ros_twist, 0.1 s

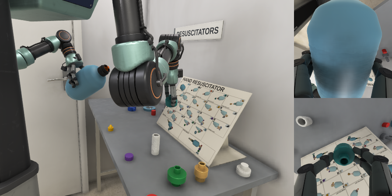R 419 -271 197, 32 0 -95, 83 49 28, 41, tips 0 -28 145, 12 30 146, -12 29 146. L 356 145 233, -2 -57 -82, 100 6 -7, 117, tips 0 67 146, 12 -67 147, -12 -67 147. Base. Camera -306 -484 396, 88 40 -25, 42 -91 4

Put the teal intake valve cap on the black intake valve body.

right_twist: {linear: {x: 0.063, y: 0.097, z: 0.033}, angular: {x: 0.10, y: -0.06, z: 0.79}}
right_gripper: {position: 0.025}
right_thumb: {thumb_x: 0.000, thumb_y: 0.000, thumb_z: 0.000}
right_index: {index_x: 0.000, index_y: 0.000, index_z: 0.000}
right_middle: {middle_x: 0.000, middle_y: 0.000, middle_z: 0.000}
left_twist: {linear: {x: 0.043, y: -0.008, z: -0.011}, angular: {x: 0.00, y: 0.00, z: 0.00}}
left_gripper: {position: 0.102}
left_thumb: {thumb_x: 0.000, thumb_y: 0.000, thumb_z: 0.000}
left_index: {index_x: 0.000, index_y: 0.000, index_z: 0.000}
left_middle: {middle_x: 0.000, middle_y: 0.000, middle_z: 0.000}
cmd_vel: {linear: {x: 0.000, y: 0.000}, angular: {z: 0.00}}
